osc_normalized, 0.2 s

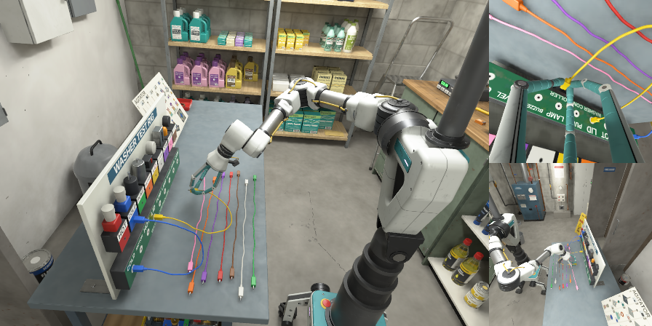R 669 -146 69, 50 12 -86, -16 99 4, 5, tips 0 -20 198, 3 1 199, -4 1 199. Base. Camera 395 642 783, 10 -81 -57, -99 -16 6

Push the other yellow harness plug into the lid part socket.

[0.049, 0.162, 0.238, -0.017, -0.004, 0.000, 0.49, 0.000, 0.000, 0.000, 0.000, 0.000, 0.000, 0.000, 0.000, 0.000, 0.000, 0.000, 0.000]
